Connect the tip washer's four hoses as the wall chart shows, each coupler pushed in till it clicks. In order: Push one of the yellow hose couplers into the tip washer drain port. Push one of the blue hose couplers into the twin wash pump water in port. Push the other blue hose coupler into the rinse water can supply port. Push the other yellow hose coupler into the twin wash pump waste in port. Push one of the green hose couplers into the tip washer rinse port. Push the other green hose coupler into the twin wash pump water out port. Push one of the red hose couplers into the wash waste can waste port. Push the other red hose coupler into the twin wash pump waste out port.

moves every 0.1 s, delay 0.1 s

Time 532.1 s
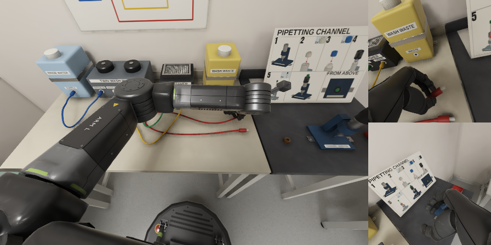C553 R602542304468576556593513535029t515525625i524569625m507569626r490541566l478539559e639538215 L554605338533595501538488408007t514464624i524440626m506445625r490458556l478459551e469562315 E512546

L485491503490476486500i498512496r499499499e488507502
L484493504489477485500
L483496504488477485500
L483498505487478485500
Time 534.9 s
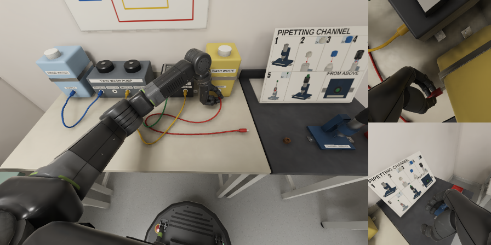C553 R602542304468577556593513535029t515525625i524569625m507569626r490541566l478539559e639538215 L540605364584553506553415499007t514465625i524441626m507445625r490457556l478458551e454578313 E512546

L499499507
L499498508
L499499507
L499498506
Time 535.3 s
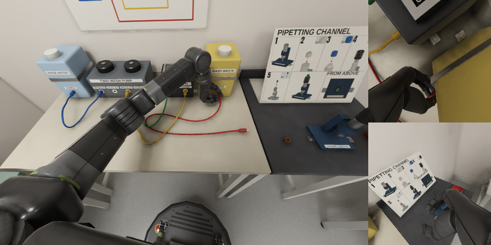C553 R602542304468577556593513535029t515525625i524569625m507569626r490541566l478539559e639538215 L540605368585553506553415498007t514465625i524441626m507445625r490457556l478458551e455576314 E512546

L499499506
L499498507t505477491i498513495m499510495
Lt506474489i497514494m499511494
Lt507472488i497516494m499512494
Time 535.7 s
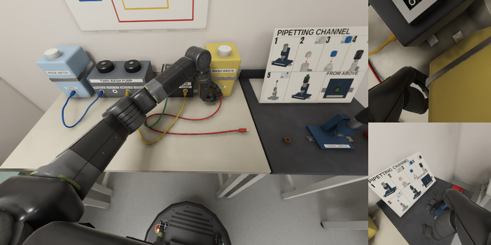C553 R602542304468576556593513535029t515525625i524569625m507569626r490541566l478539559e639538216 L540606369584553506553415498004t512463624i524442626m506446625r490457556l478458551e457575314 E512546

hold
hold
L498498505t507468485i496518493m498514493
L498497507t507467484m498515492
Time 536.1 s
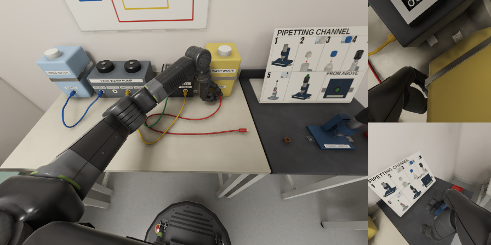C553 R602542304468576556593513535029t515525625i524569625m507569626r490541566l478539559e639538215 L540606370584553506553416498004t511463624i524442626m505446625r490457556l478458551e457575314 E512546

L498496509i496518492
L498496509t509466484i498519492
L497497511
L497496513
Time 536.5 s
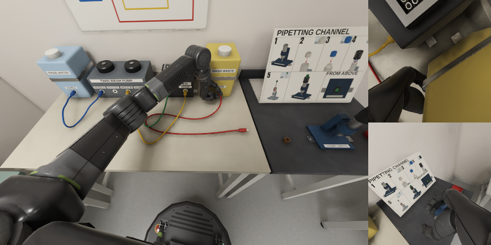C553 R602542304468576556593513535029t515525625i524569625m507569626r490541566l478539559e639538216 L540605371584554505554416498004t510463624i525442626m508447625r490457556l478458551e458575315 E512546

L498495515
L498494515
L498494514
L498493515
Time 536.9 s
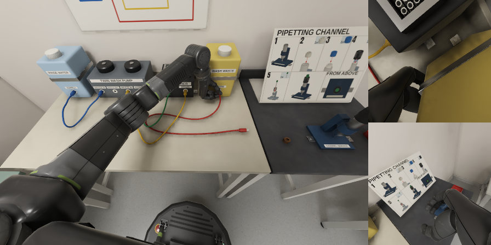C553 R602542304468576556593513535029t515525625i524569625m507569626r490541566l478539559e639538216 L540606372584554504554416499003t508463624i527443626m508447625r490457556l478458551e459573315 E512546

L498493515503498499500
hold
hold
L499495507
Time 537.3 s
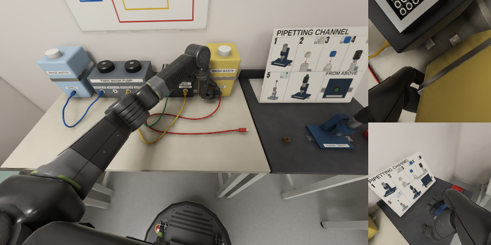C553 R602542304468576556593513535029t515525625i524569625m507569626r490541566l478539559e639538216 L540606373584554504554416499003t507463624i527443626m507447625r490457556l478458551e460573316 E512546

L500496501
L501498497e492503500
L501498495
L501498495
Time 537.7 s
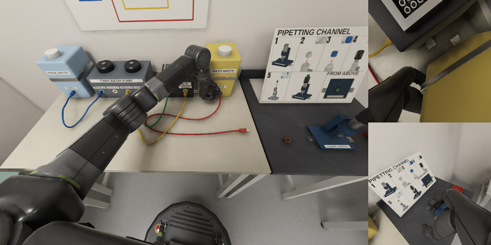C553 R602542304468577556593513535029t515525625i524569625m507569626r490541566l478539559e639538215 L540606371584553507554416498003t509463624i527443626m508447625r490457556l478458551e457574314 E512546

hold
hold
Lt509465483m497516491
hold
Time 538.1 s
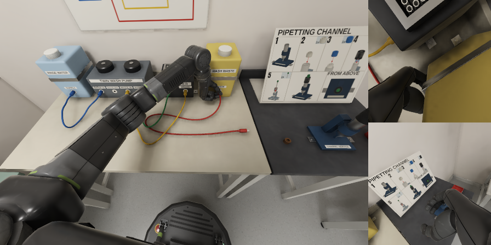C553 R602542304468577556593513535029t515525625i524569625m507569626r490541566l478539559e639538214 L540606370584553507554416498003t510463624i527443626m507446625r490457556l478458551e457574314 E512546

L499498499500500500500
L499498498
hold
hold
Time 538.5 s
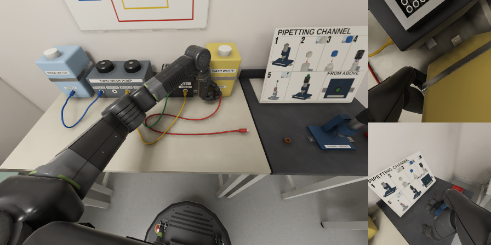C553 R602542304468577556593513535029t515525625i524569625m507569626r490541566l478539559e639538214 L539606371584554507554416499003t509463624i527443626m504447625r490457556l478458551e457574314 E512546

Lt510467485i493517493m501515492r500500501
Lt508481493i495509496m501506496r500501503l501501503
Lt507501499i497496499m501493499r500502508
Lt506512500i500490499m501485500r500501505l501502507
Lt505514501i500489500m501485501r500501503l500501504
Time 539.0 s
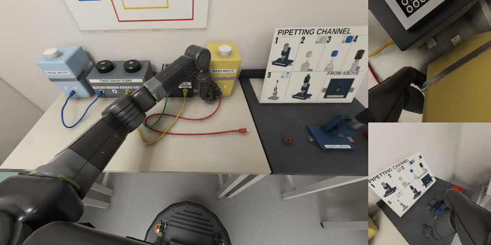C553 R602542304468576556593513535029t515525625i524569625m507569626r490541566l478539559e639538215 L540605370584554507554416498007t511464623i524440625m505443624r490459561l479459554e457574314 E512546

Lt504514501i499491500r500500502
Lt501505500i499497500m501497500r500500502l500500502
Lt499500500r500500502
L496497497t499498500i500501500r500500502
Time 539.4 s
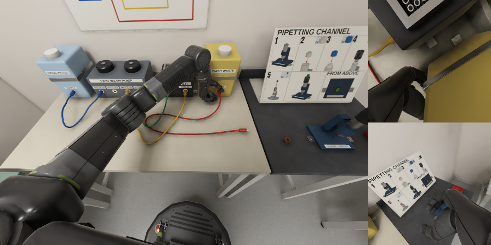C553 R602542304468577556593513535029t515525625i524569625m507569626r490541566l478539559e639538215 L540606370584554507554416498032t516477624i524430625m506431625r490459564l478461558e456574314 E512546

L489491491502501500500r500500502l501500501
L485486486505503502500
L487484482513506508500
L495484481520508513500
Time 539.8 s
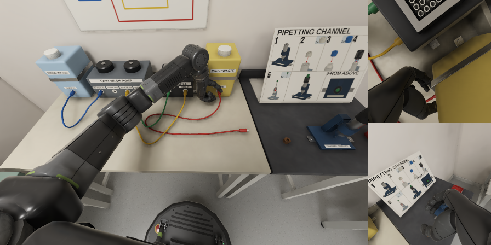C553 R602542304468577556593513535029t515525625i524569625m507569626r490541566l478539559e639538215 L536602367583555508555417493029t515475624i524431625m506431625r490459566l479461559e450575314 E512546

L503484478524511516500
L509485477524513517500
L512487475523515519500
L513490474521516519500
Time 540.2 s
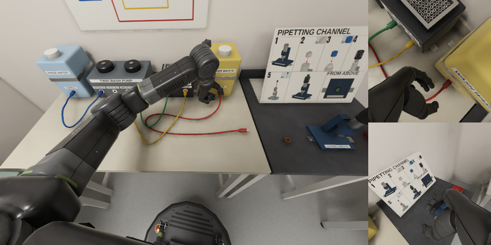C553 R602542304468576556593513535029t515525625i524569625m507569626r490541566l478539559e639538215 L537597359572568515568437461029t515475624i524431625m506431625r490459566l479461559e451571316 E512546

L513493473520518520500e516481504
L513495473518519520500
L513495472516521520500
L513497472513522520500
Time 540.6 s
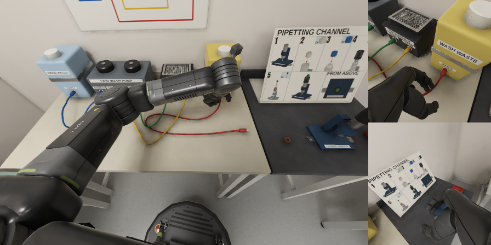C553 R602542304468577556593513535029t515525625i524569625m507569626r490541566l478539559e639538215 L542596350556581519567470432029t515475624i524431625m506431625r490459566l479461559e457565317 E512546

L514498472511523520500
L514499473509524520500
L514501473506526519500e516482500
L514503473503527518500e514483500
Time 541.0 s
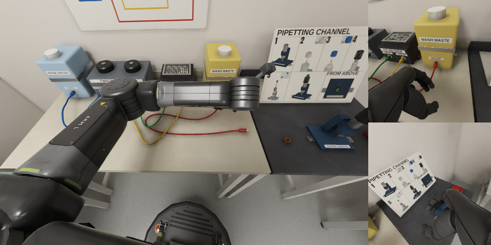C553 R602542304468577556593513535029t515525625i524569625m507569626r490541566l478539559e639538215 L547596339538591517547497412029t515475624i524431625m506431625r490459566l479461559e463559317 E512546

L513507474500528517500e512487499
L512509476498527516500e511492498
L510510481497524513500e507495499
L508511485497519509500
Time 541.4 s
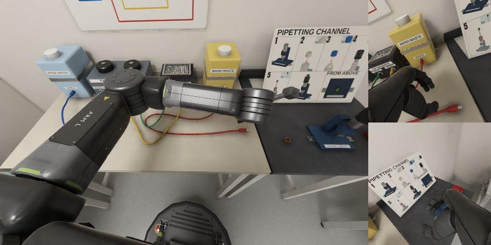C553 R602542304468576556593513535029t515525625i524569625m507569626r490541566l478539559e639538215 L552599329520598506512503401029t515475624i524431625m506431625r490459566l479461559e467555317 E512546

L505511488497512505500
L503508491498506503500
L501505494
hold
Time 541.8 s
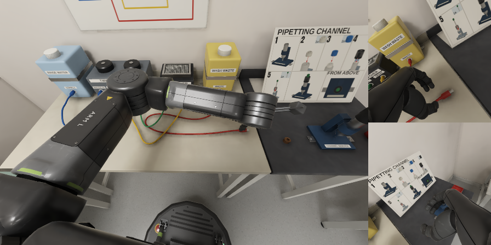C553 R602542304468577556593513535029t515525625i524569625m507569626r490541566l478539559e639538215 L554603325514599500497500400029t515475624i524431625m506431625r490459566l479461559e468555316 E512546

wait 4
L499499500
hold
hold
hold
L502503501500501499500
L504508502500501498500
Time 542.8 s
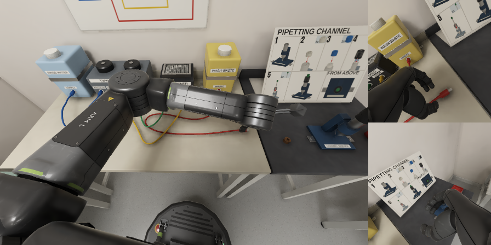C553 R602542304468577556593513535029t515525625i524569625m507569626r490541566l478539559e639538215 L554604325514599500497500400029t515475624i524431625m506431625r490459566l479461559e468556316 E512546

L506514502500501498500
L506517502500500497500
L504517501
L502515500
